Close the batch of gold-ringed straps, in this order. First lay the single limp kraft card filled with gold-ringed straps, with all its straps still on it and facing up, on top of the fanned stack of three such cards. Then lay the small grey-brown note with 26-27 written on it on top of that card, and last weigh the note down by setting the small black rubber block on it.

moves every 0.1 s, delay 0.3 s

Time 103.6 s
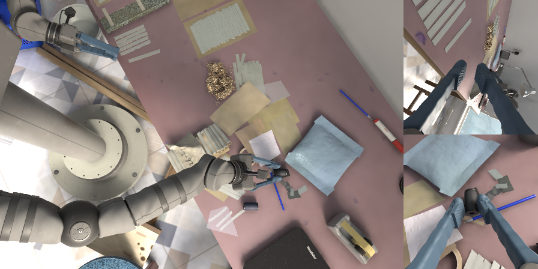C579 R556743268580560506507500400020e431677233 L430736361590541484540409493015e349674444

R496489498
R492485496
R484486490
R479489486
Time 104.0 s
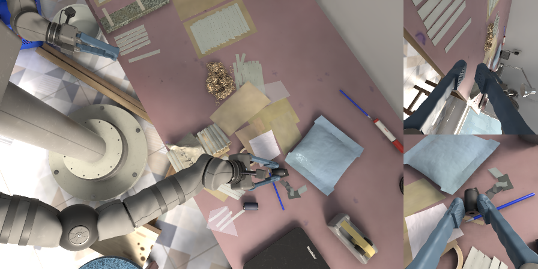C579 R555741268580560506507500400020e431678230 L430736361590541484540409493015e349674444

R477493484
R480495487
R488497492
hold
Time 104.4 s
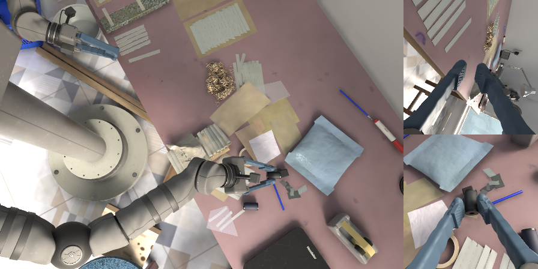C579 R549737264580560506507500400020e426679219 L430736361590541484540409493015e349674444

hold
hold
R489500492500498501500
R477500483500496501500
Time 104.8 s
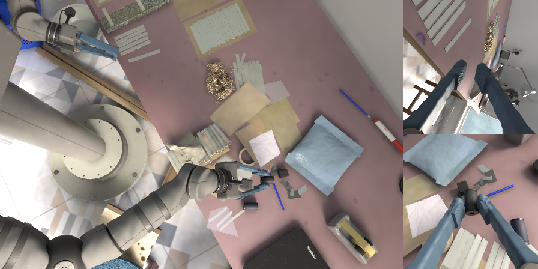C579 R545736262580560506507500400020e424679215 L430736361590541484540409493015e349674444

R463501471500493501500
R455503466501491501500
R452506465501490501500
R455511468500491501500
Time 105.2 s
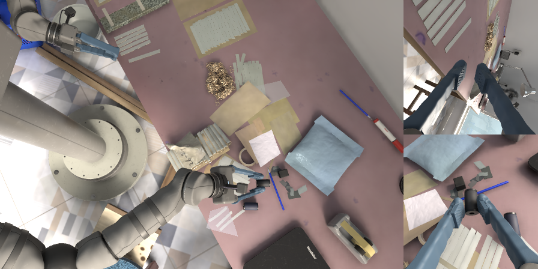C579 R539736256579561509511500401020e419679206 L430736361590541484540409493015e349674444

R468520478500493501500
R482527489
R493524496
R497518499
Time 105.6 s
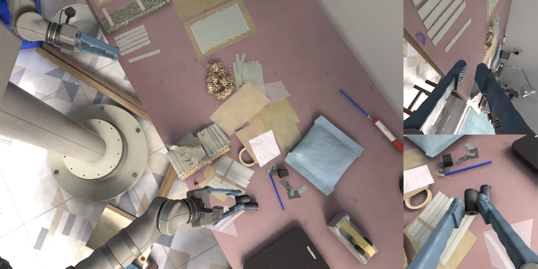C579 R524740245577562517521500402020e407677190 L430736361590541484540409493015e349674444

R499510500
R500504500500500500510
hold
hold
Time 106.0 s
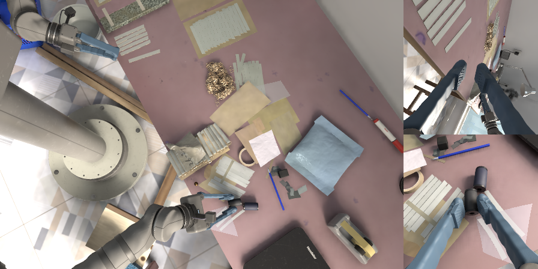C579 R522747244577562518523500403020e405680190 L430736361590541484540409493015e349674444

hold
hold
hold
hold
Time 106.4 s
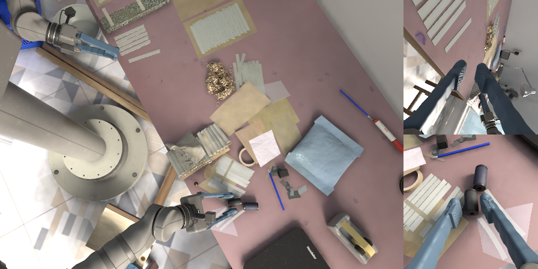C579 R522747244577562518523500403031e405680190 L430736361590541484540409493015e349674444

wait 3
R499490500
R500479500500500500507
R506471504500501499500
R514471510500501498500
R528480519501502496500
R541490526501502494500
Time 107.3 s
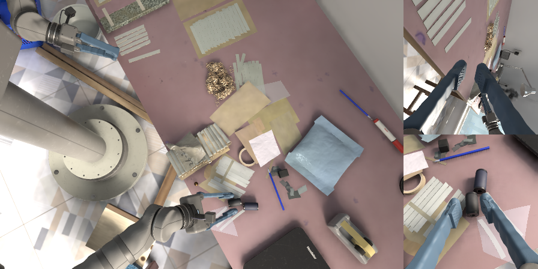C579 R522742244577561518522500403031e405677188 L430736361590541484540409493015e349674444

R548498530501503493500
R550500532501503493500
R549500532501503493500
R548500531501503493500
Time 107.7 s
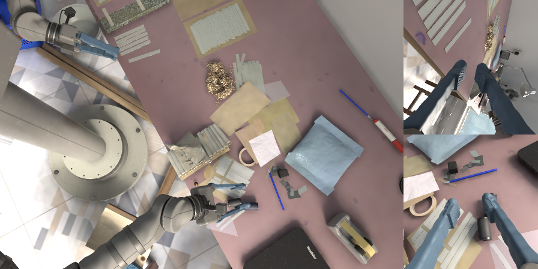C579 R535737252581557517520500402038e414679198 L430736361590541485540409493015e349674444

R540500526501503493500
R530501519501502495500
R518501511
R509500504500501498500
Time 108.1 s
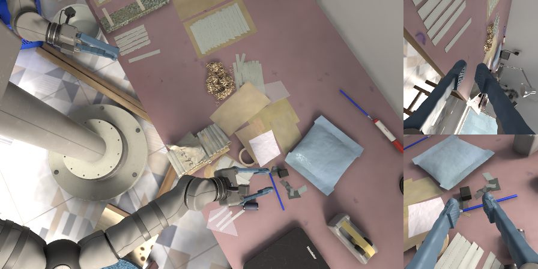C579 R551737263585550515517500401038e424681217 L430736361590541485540409493015e349674444

R502500501
hold
hold
R507505501
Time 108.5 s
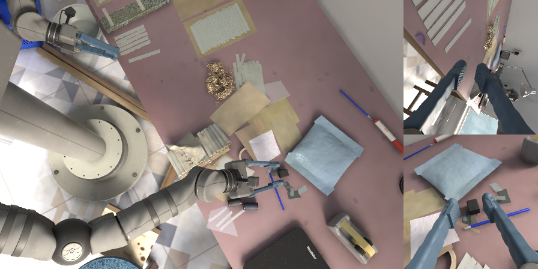C579 R556737266587547514516500401038e426682224 L430736361590541485540409493015e349674444

R515511502
R519515503
R518517503
R513516502
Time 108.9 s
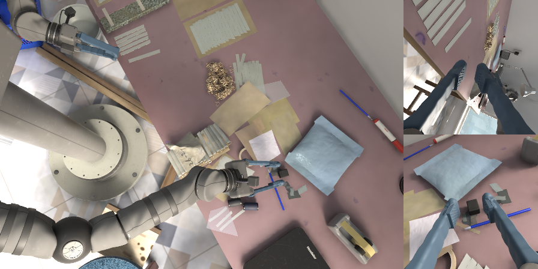C579 R558738266587547514516500401038e428681228 L430736361590541485540409493015e349674444

R507517502500500501500
R501519502500500502500
R501513500500500501500e505494542
R502503499500501499500
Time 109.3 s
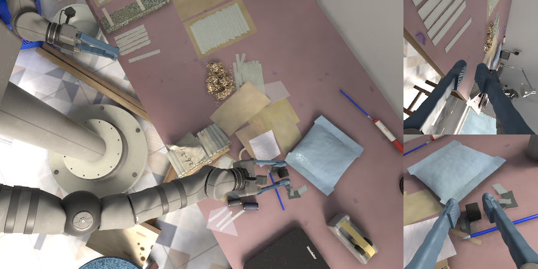C579 R563744267587547514516500401038e432678242 L430736361590541485540409493015e349674444

R503496498
hold
R500500499500500500476
hold
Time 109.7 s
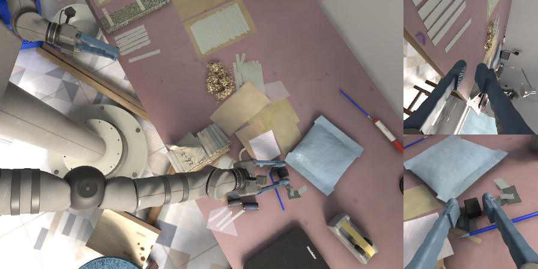C579 R563747267587547514516501401038e433677254 L430736361590541485540409493015e349674444

hold
R500500500
hold
hold
